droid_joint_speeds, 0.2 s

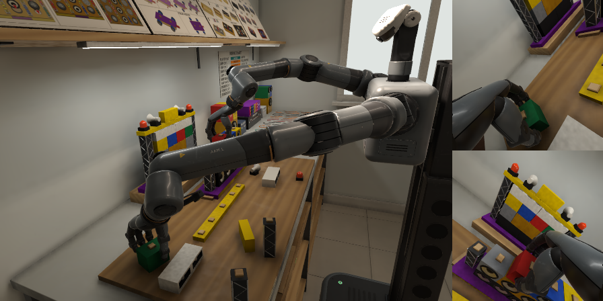R joints 111 16 -91 53 -94 68 -117, 630 164 195, -1 1 -100, 100 1 -1, 45, tips 17 15 124, 26 76 125, 6 77 125, -15 77 121. L joints 67 75 -84 36 141 -57 -59, 606 630 53, 0 0 -100, -94 33 0, 56, tips 17 -10 124, 27 -83 125, 6 -82 125, -16 -83 121. Torso joints 628. Base. Camera 197 1074 508, 39 -86 -34, -92 -39 -5

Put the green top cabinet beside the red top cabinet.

[-0.04, -0.02, -0.02, -0.01, -0.02, -0.04, 0.02, 0.69, 0.000, 0.000, 0.000, 0.000, 0.000, 0.000, 0.000, 0.000, 0.000, 0.000, 0.000, 0.000, -0.01, -0.05, 0.02, -0.08, -0.01, -0.03, -0.02, 0.50, 0.000, -0.011, 0.000, -0.001, 0.016, 0.000, 0.000, 0.021, 0.000, 0.002, 0.020, 0.000, 0.000, 0.000, 0.000, 0.00]
